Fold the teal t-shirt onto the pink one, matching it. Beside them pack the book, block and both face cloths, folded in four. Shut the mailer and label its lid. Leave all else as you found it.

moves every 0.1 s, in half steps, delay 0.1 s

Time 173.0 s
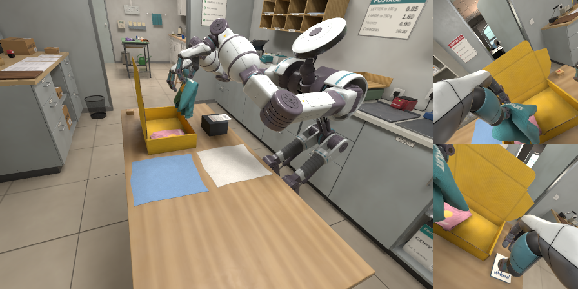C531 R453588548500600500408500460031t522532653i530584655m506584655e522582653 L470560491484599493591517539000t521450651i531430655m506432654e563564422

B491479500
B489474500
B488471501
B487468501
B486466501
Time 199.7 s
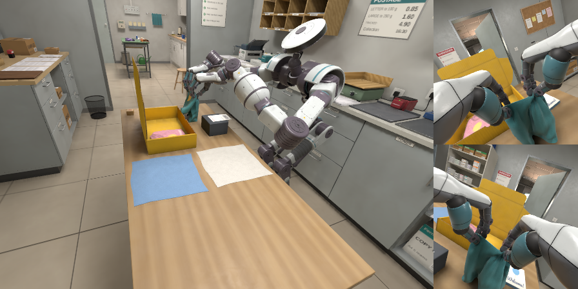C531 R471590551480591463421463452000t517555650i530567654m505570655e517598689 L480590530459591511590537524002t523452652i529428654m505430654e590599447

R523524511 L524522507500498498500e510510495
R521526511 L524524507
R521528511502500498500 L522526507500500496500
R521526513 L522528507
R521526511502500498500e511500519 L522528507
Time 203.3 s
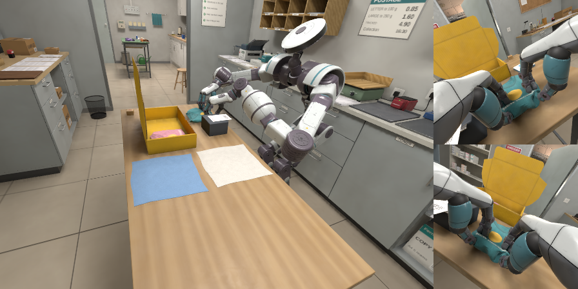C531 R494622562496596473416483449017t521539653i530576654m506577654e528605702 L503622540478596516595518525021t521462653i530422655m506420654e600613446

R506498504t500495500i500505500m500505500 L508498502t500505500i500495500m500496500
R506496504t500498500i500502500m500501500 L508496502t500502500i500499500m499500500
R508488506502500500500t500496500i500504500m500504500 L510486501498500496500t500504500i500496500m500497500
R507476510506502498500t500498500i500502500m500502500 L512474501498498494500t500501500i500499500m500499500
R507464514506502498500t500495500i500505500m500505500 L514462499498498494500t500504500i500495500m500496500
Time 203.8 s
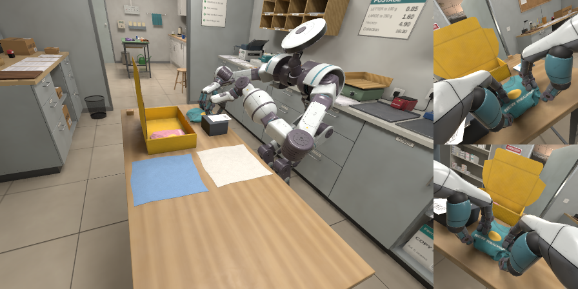C531 R496620563496597474416483449027t521534653i530582654m506582654e528604703 L506620540479597515595516526030t521467653i530417655m506416655e600612446

R505456516506500498500t500495500i500504500m500504500 L514456493496500494500m500497500e484464495
R501452520508500498500 L513454491496500494500e486460491
R497452522508500498500 L511454489496500494500
R493454526506500498500 L511454485496500494500
R490458527506500498500 L509456484496500494500
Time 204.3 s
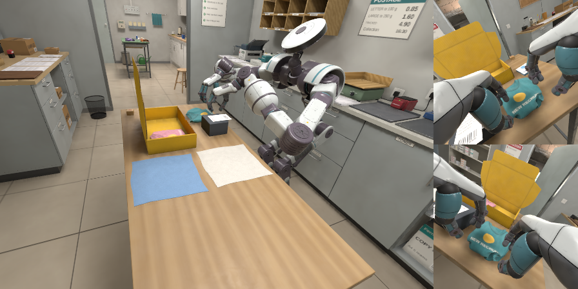C531 R497608569497598480415488449037t521529653i530586654m506586654e526598703 L510609538484598512596512526037t521470653i530413655m506413655e596604445

R495472518504500498500 L507472490
R498490506
R498500500e500492504
hold
hold
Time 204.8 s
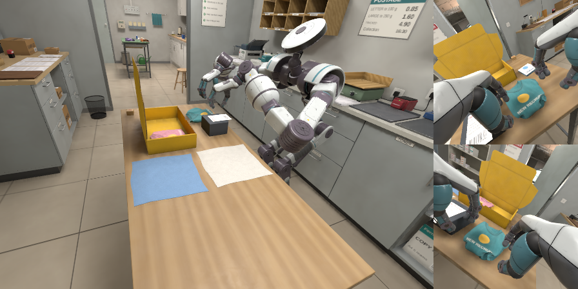C531 R496604572498598483415489448037t521529653i530586654m506586654e525593704 L511604536486598511596511526037t521470653i530413655m506413655e595600444

R490498503498490504500i500501500m500501500 L496502502t500502500i500499500m500499500
R480496505496478508500t500499500i500502500m500502500 L492504504500500502500
R476496507494472508500 L490506507502500502500t500503500i500497500m500497500
R476496507494472508500t500499500 L492508508502500502500t501501500i500499500m500499500
R476498507494472508500 L492508506t501503500i500497500m500497500
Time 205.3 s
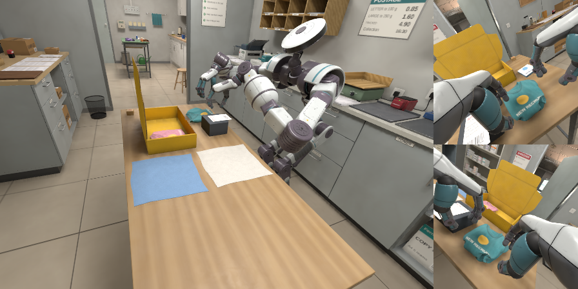C531 R492603573497598480425484436039t521528653i530588654m506588654e528593708 L509605537485598512596511526041t521472653i530411655m506411655e594601445

R478498505494472508500t500499500i500501500m500501500 L492508504500500502500t500502500i500499500m500499500
R476498503493472510500 L492508504502500502500t500504500i500497500m500496500
R478500501493472510500t500498500i500501500m500501500 L494508504502500502500t500501500i499499500m500499500
R478500501494474508500m500501500 L494508504t500504500i499496500m500496500
R478500501494474508500i500501500m500501500 L494510504500500502500t500501500i500499500m500499500
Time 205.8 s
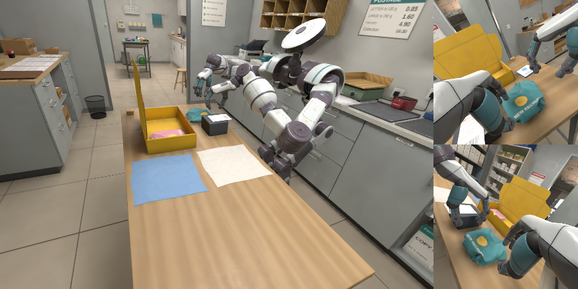C531 R485602574495596473446475420042t521527653i530589654m506589654e533592714 L507607538484598512596513526047t521476653i530408655m506408655e594603446

R478500497496472508500 L494510504502500502500t500504500i500496500m500496500
R478502495496472508500 L494510504502500502500t500501500i500499500m500499500
R478502493492472506500 L494510502t500503500i500497500m500497500
R476504493488472503500e496514492 L496510502502500502500i500499500m500499500
R474506493486472503500 L496510502t500503500i500498500m500498500
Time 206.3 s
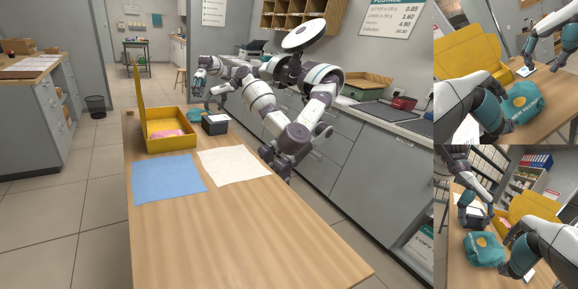C531 R480602572496594467468468411043t521526653i530590654m506590654e532595712 L505609539482598513596514526054t521479653i530405655m505404655e594605446

R473506490486472503500 L494510502t500501500i500499500m500499500
R473510490488470501500 L494510500500500502500t500502500i500498500m500498500
R473512488488470501500 L494510500502500502500m500499500e506502496
R475512489488472503500 L496512502t500502500i500498500m500499500
R477512489486472503500 L496512502
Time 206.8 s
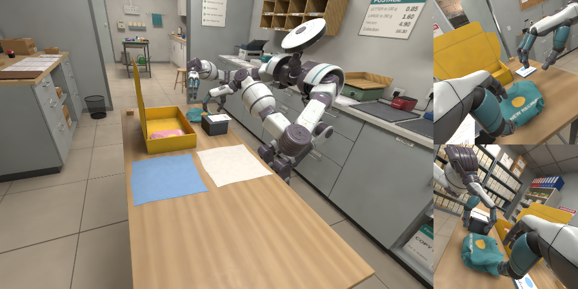C531 R473605569505589455497455411044t521526653i530590654m506590654e529603705 L504612539481597515595515526060t521482653i530402655m505402655e595607446

R478512491486472503500 L498514502502502502500t500502500m500498500
R480514491488470503500 L498514500i500499500
R484514493490470503500 L498512498i500498500
R490514493490474503500 L498512500
R494514496494484502500 L500514500i500499500
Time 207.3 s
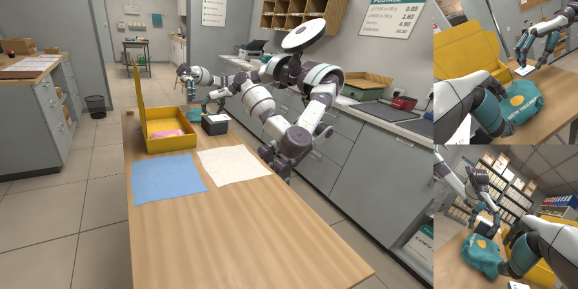C531 R468608566516583446522444420044t521526653i530590654m506590654e524613692 L503616540480597516595516526064t521484653i530400655m505400655e597609446

R498514496e495502490 L502514500
R500514496e498498500 L502514500
R500516496 L500516500
R500520496 L498516500
R498520496 L500516500
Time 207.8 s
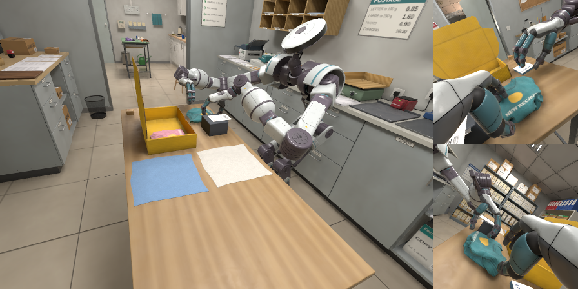C531 R468612565518582445526443422044t521526653i530590654m506590654e523615688 L503620540480597516595516526064t521484653i530400655m505400655e598611446

R500520496 L500516500
R500520496 L500518500
R502522494 L500518500
R502520494 L500518500e508504496
R500512498 L500512500
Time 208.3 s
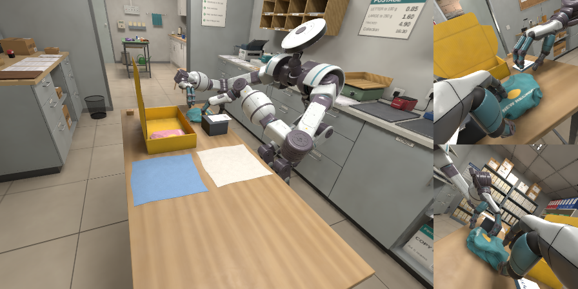C531 R468618564518582445525443422044t521526653i530590654m506590654e524618687 L503624540480597516595516526064t521484653i530399655m505400655e600614447

R500504500
Lt500501500
L500504500m501500499
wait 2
Lt500502500
R502500492
R505500484 Lm500500501
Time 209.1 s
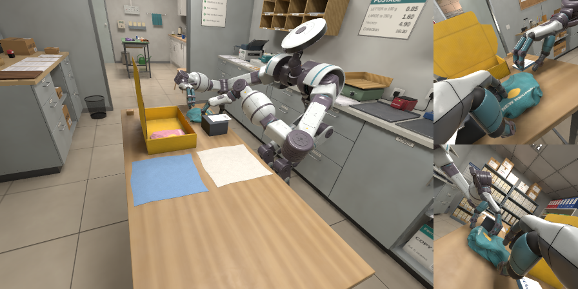C531 R468619564518582445526443422044t521526653i530590654m506590654e525618687 L503625540480597516595515526064t521484653i530399655m506399654e600614446

R507500478
R507500480 Lm499500501
R507500480 Lm499500500
R509500480 Lt500503501
R509500478e496498494
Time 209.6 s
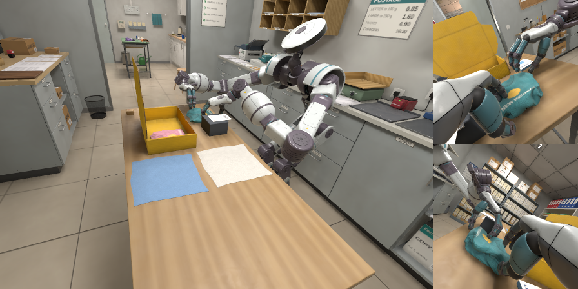C531 R470618559518582446526443422044t521526653i530590654m506590654e524619684 L503625540480597516595515526064t522484653i530399655m506399655e600614446

R507500480
R507500480
R507502480
R507500480 Lt499503500
R507500480
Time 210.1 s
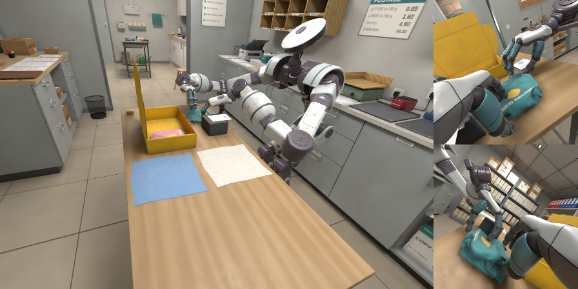C531 R472618553518582446526443422044t521526653i530590654m506590654e523620682 L503625540480597516595515526064t522484654i530399655m505399655e600613446

R507500480 Lt499504499m500501500
R507500480
R509500480
R507500482 Lm501500500
R505500488
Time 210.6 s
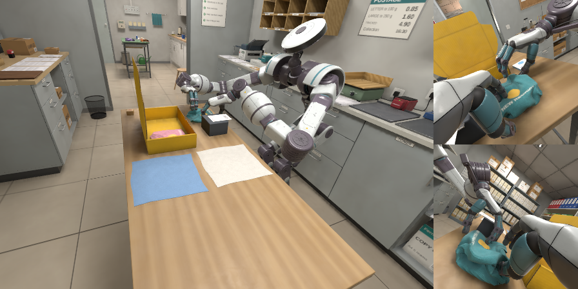C531 R475618548518582446526443422044t521526653i530590654m506590654e522621679 L503625540480597516595515526065t521485653i530399655m505400655e600613446

hold
hold
hold
hold
R493500516 Lm499500500
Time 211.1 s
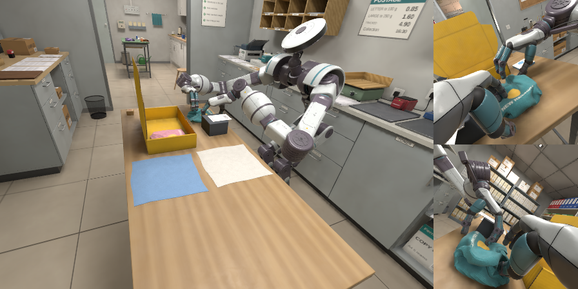C531 R475618547518582446526443422044t521526653i530590654m506590654e522621678 L503625540480597516595515526065t521485653i530399655m506399655e600614446

R486500531e503492518 Lt500502501
R484500537e503490522
R484500535e505492518
R486500531e505496514
R486500529e505496514
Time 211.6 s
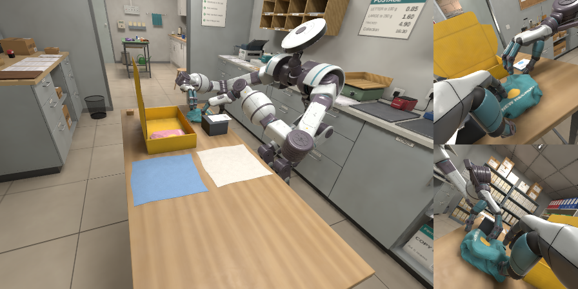C531 R472618555518582445526443422044t521526653i530590654m506590654e523619682 L503625540480597516595515526065t521485654i530399655m505399655e600614446

R488502527e503496514 Lm500500499
R491498525
R493498522
R493498520t501498500i500501500m500501500
R497498518506510498500 Lm500501501
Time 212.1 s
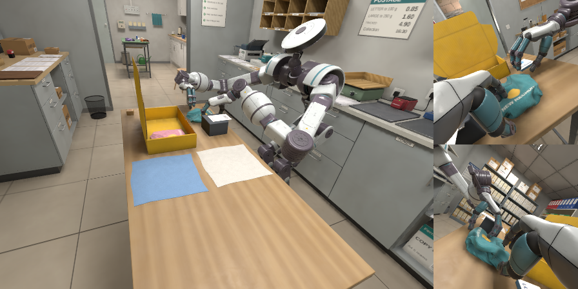C531 R469618562518582445526443422044t521526653i530590654m506590654e524618686 L503625540480597516595515526065t521485654i530399655m506399654e600614446

R499494516510522497500i500502500m500502500 Lt499503499
R505488516512526497500t500499500 Lt499502499
R509484517512526499500t500498500i500502500m500502500 Lm501500500
R511480517512526499500
R513480515512528497500e515454551 Lt500502500
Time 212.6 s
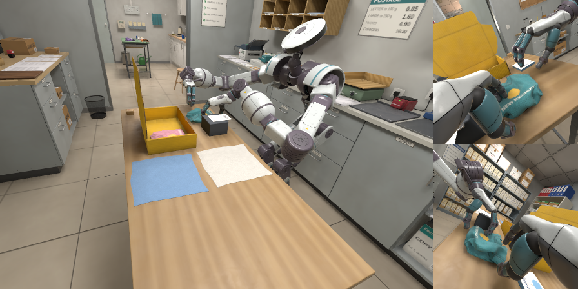C531 R470615566509587451508451413049t521523653i530593654m506593655e527613696 L503625540480597516595515526065t521485653i530399655m506400655e600614446

R517478513512528497500t500499500i500501500m500501500
R517478513512524499500t500499500
R512486507506514498500
Lm499500500
R498502500500500500500 Lt500501501
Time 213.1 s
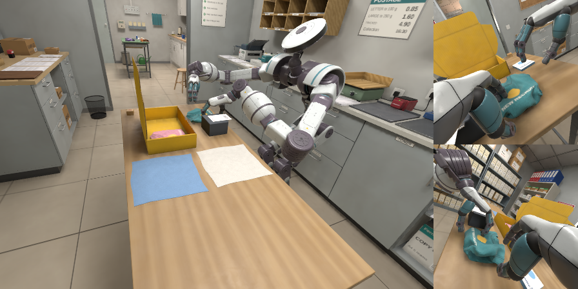C531 R473610569502591458489459409051t521522653i530594654m506594655e530603706 L503625540480597516595516526065t521485653i530399655m506400654e601614446

hold
R502500500500502500500t500499500i500501500m500501500
R512496499504512498500
R520494499506520494500t500498500i500502500m500502500
R526490497506524494500
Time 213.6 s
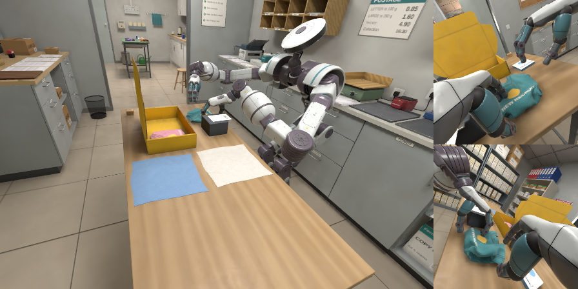C531 R474610569501592460483461409053t521521653i530595654m506595655e531602708 L503625540480597516595515526066t521485654i530399655m506400654e600613446

R526494495506526494500
R526496494506528492500t500498500i500502500m500501500
R527496490508526492500m500501500 Lt500501500
R527498490508526494500t500498500i500502500m500502500
R525500489506526494500
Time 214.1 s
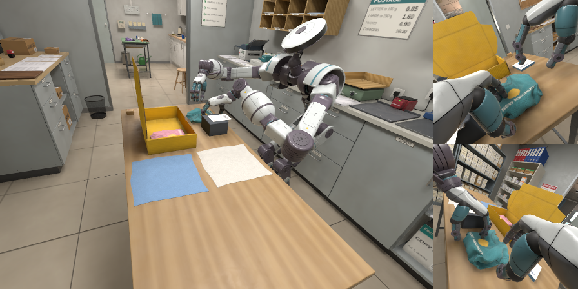C531 R482609568498594467459469414057t521519653i530597654m506597655e532596711 L503625540480597516595515526065t521485654i530399655m506399654e600613446

R525498487506526492500t500498500i500502500m500502500
R525500485506526492500i500501500e485496483 Lt500500499m501500500
R527502482506528492500t500498500i500502500m500502500
R527504480502530492500
R529510476501532490500t500498500i500502500m500502500
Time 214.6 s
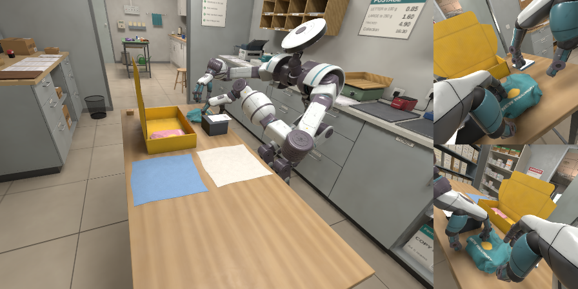C531 R489609564497596473436477426062t521517653i530600654m506600655e529596708 L503625540480597516595515526066t521485653i530399655m506399654e600614446

R529514476501532490500m500501500 Lt500500501
R523514479503532490500t501498500m500501500 Lm499500500
R515516483502530492500i500501500m500501500 Lt500499501
R509524488502518496500t500499500
R502532496500506498500
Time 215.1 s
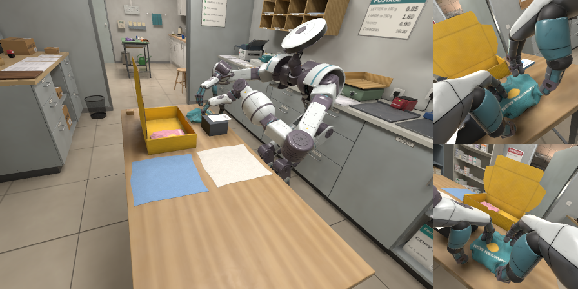C531 R495612559498596474416484448066t522515653i530601654m506601655e523601698 L503625540480597516595515526065t521485653i530399655m506399654e600614446

R500536500e508506506
R500534500
R500530498
R500526498
R500522500
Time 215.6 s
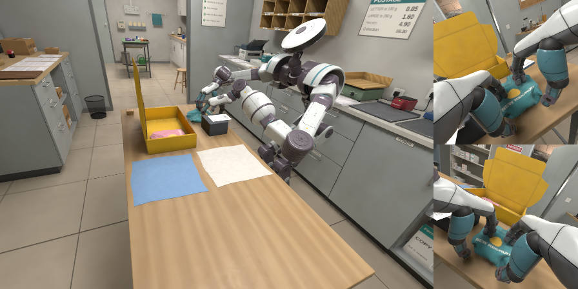C531 R495620559498596474416484449067t521514653i530601654m506602655e525604698 L503625540480597516595515526065t521485654i530399655m506399654e600613446

R498518502
R498516500 Lt500500499
R498514500
R500508500 Lm501501500
hold
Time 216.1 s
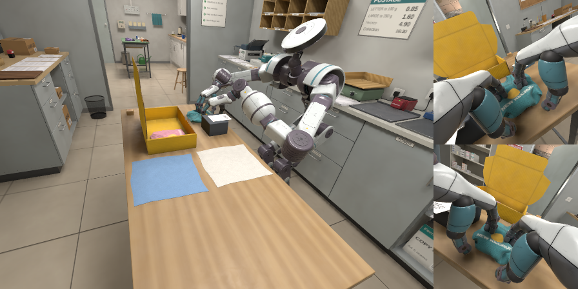C531 R495625559498596474416484449067t522514653i530601654m506602655e526606699 L503625540480597516595515526065t521485653i530399655m506399654e600614446

hold
hold
Lt500499501
Lm499500500
hold
hold
Rt500499500
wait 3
R496504498t500501500i500498500m500498499 L496504500t500499500i500501500m500502500
Rt500504500 L494504500t500498500m500501500
R494504498t501516499i499490499m500495499 L494506500t500490499i500506499m500503499
R494504496t501523497i499486498m500493499 L494506500t501485498i500509499m500504499
